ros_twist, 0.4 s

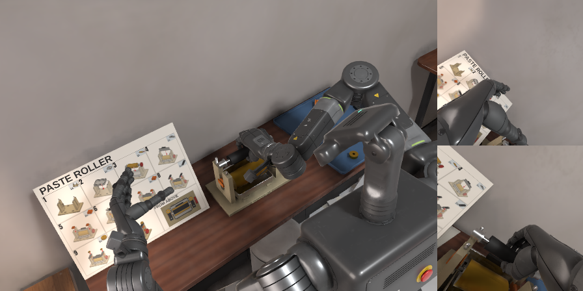R 481 39 157, 54 -1 -84, 84 2 54, 26, tips 15 23 124, 21 64 126, 4 65 125, -13 66 122, -28 62 109. L 355 366 360, 47 -88 6, -88 -47 -3, 96, tips 15 12 123, 21 -106 124, 4 -106 125, -13 -107 122, -28 -104 102. Base. Camera -253 456 1002, 66 -30 -69, -51 -85 -11

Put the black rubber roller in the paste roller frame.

right_twist: {linear: {x: 0.001, y: 0.000, z: -0.014}, angular: {x: -0.15, y: -0.02, z: -0.03}}
right_gripper: {position: 0.012}
right_thumb: {thumb_x: 0.000, thumb_y: 0.000, thumb_z: 0.000}
right_index: {index_x: 0.000, index_y: 0.000, index_z: 0.000}
right_middle: {middle_x: 0.000, middle_y: 0.000, middle_z: 0.000}
right_ring: {ring_x: 0.000, ring_y: 0.000, ring_z: 0.000}
right_little: {little_x: 0.000, little_y: 0.000, little_z: 0.000}
left_twist: {linear: {x: 0.000, y: 0.000, z: 0.000}, angular: {x: 0.00, y: 0.00, z: 0.00}}
left_gripper: {position: 0.096}
left_thumb: {thumb_x: 0.000, thumb_y: 0.000, thumb_z: 0.000}
left_index: {index_x: 0.000, index_y: 0.000, index_z: 0.000}
left_middle: {middle_x: 0.000, middle_y: 0.000, middle_z: 0.000}
left_ring: {ring_x: 0.000, ring_y: 0.000, ring_z: 0.000}
left_little: {little_x: 0.000, little_y: 0.000, little_z: 0.000}
cmd_vel: {linear: {x: 0.000, y: 0.000}, angular: {z: 0.000}}
